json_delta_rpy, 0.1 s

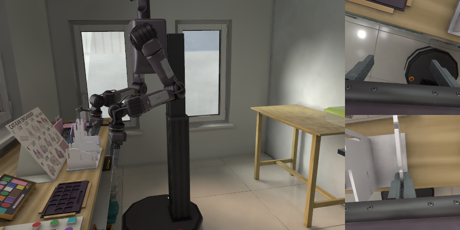R 377 6 825, 20 0 -98, 0 -100 0, 4. L 245 371 832, 17 3 -99, 17 -99 0, 110. Base. Camera 161 1434 1251, -17 -96 -22, -98 18 -3

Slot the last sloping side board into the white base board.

{"right": {"position": {"x": 0.1, "y": -0.1, "z": -1.9}, "grip": 0.00}}
